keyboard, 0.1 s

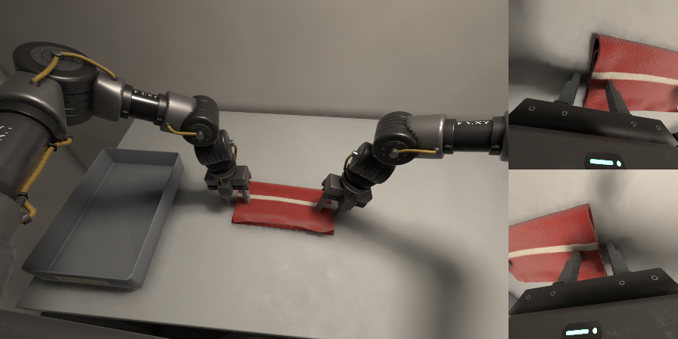R 212 599 358, -22 98 3, 96 22 -16, 48. L -48 598 393, 22 98 -3, 96 -22 -16, 48. Base. Head 8 50. Camera 621, 0 77 64, 100 0 0

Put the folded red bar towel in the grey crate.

R> a1 x7 L> d1 s1 x6
